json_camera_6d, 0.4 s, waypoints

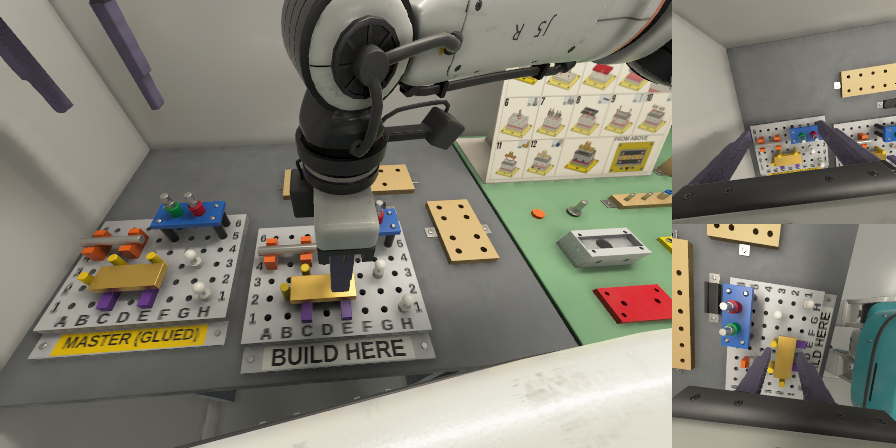R 4 57 342, 0 62 78, 7 78 -62, 47. L -332 -180 358, 0 62 78, 100 -5 4, 121. Base. Head -12 51. Camera 1254, 0 -63 -78
{"right": {"position": [0.004, 0.057, 0.342], "rotation": [0.998, -0.052, 0.045, 0.068, 0.781, -0.621], "gripper": 0.047}, "left": {"position": [-0.332, -0.180, 0.358], "rotation": [-0.070, -0.780, 0.622, 0.998, -0.054, 0.044], "gripper": 0.121}, "base": [0.000, 0.000, 0.000], "head": [-0.210, 0.894]}

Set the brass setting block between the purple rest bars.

{"right": {"position": [0.078, 0.003, 0.325], "rotation": [0.998, -0.053, 0.043, 0.068, 0.777, -0.626], "gripper": 0.087}, "left": {"position": [-0.331, -0.180, 0.358], "rotation": [-0.070, -0.780, 0.622, 0.998, -0.053, 0.045], "gripper": 0.121}, "base": [0.000, 0.000, 0.000], "head": [-0.210, 0.894]}
